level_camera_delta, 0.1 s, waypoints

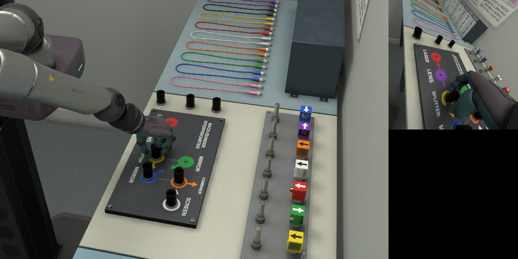R -97 879 971, 3 100 0, 84 -2 54, 25, tips 14 25 125, 24 65 125, 6 65 126, -10 42 56, -22 42 51. Base. Camera 915, 0 64 77, 100 0 0

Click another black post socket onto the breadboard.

R500490500500501500518t501490500i500511501m500512500r500499502l501499503 B500500500
